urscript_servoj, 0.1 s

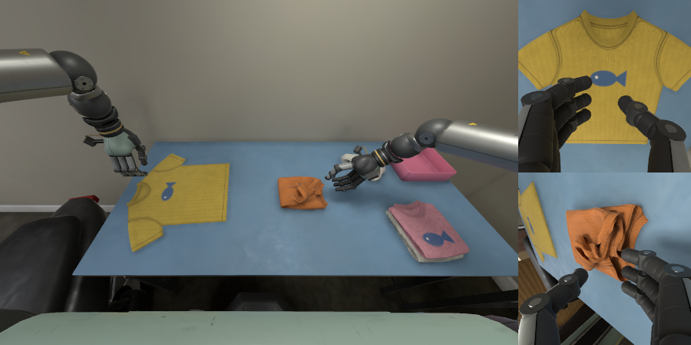R joints 107 64 -125 93 -43 43 -140, 536 -280 97, 1 69 -72, 0 -72 -69, 40, tips 0 -30 145, 23 28 146, 0 28 147, -23 28 146. L joints 132 50 -141 94 -72 24 -54, 540 412 165, 0 0 -100, 100 0 0, 32, tips 0 26 145, 23 -24 147, 0 -24 147, -23 -24 146. Torso joints 658. Base. Head 0 49. Camera 133 0 602, 66 0 -75, 0 -100 0
servoj([1.8735, 1.1129, -2.1885, 1.6217, -0.7500, 0.7539, -2.4382]) # right
rq_move(174) # right
set_thumb([0.000, -0.030, 0.145]) # right
set_index([0.023, 0.028, 0.146]) # right
set_middle([0.000, 0.028, 0.147]) # right
set_ring([-0.023, 0.028, 0.146]) # right
servoj([2.3082, 0.8720, -2.4601, 1.6332, -1.2617, 0.4275, -0.9447]) # left
rq_move(191) # left
set_thumb([0.000, 0.026, 0.145]) # left
set_index([0.023, -0.024, 0.147]) # left
set_middle([0.000, -0.024, 0.147]) # left
set_ring([-0.023, -0.024, 0.146]) # left
set_torso([0.658])
set_base([0.000, 0.000, 0.0000])
set_head([0.0018, 0.8493])

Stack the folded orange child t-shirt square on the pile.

servoj([1.9350, 1.0926, -2.1868, 1.6652, -0.8208, 0.6918, -2.4070]) # right
set_thumb([0.000, -0.029, 0.145]) # right
set_index([0.023, -0.024, 0.146]) # left
set_base([0.000, 0.000, 0.0004])
set_head([0.0046, 0.8503])
